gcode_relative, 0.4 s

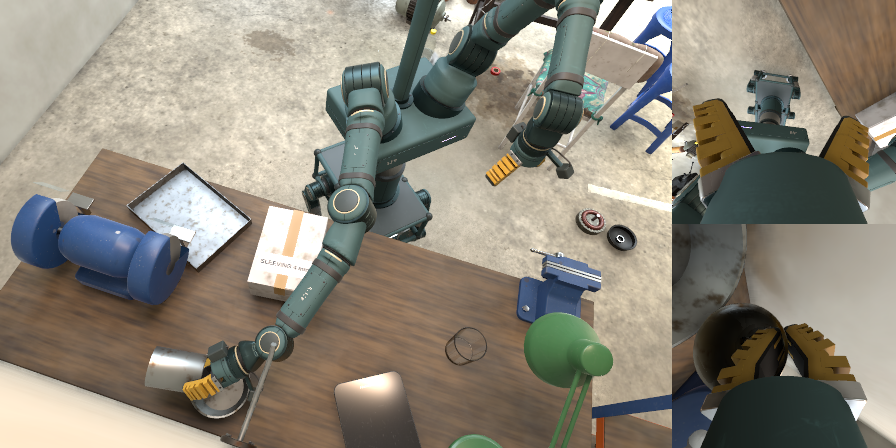R 531 -848 122, -6 -96 -28, 69 -24 68, 1. L 464 -30 330, 0 0 -100, 0 -100 0, 87. Camera 748 -719 1124, -38 29 -88, 47 88 9

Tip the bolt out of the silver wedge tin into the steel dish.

T1 G91 G1 X5.4 Y6.8 Z-2.0 A-6.3 B4.4 C-0.2 S0.0
T2 G91 G1 X0.0 Y-0.1 Z0.0 A0.0 B0.0 C0.0 S87.0
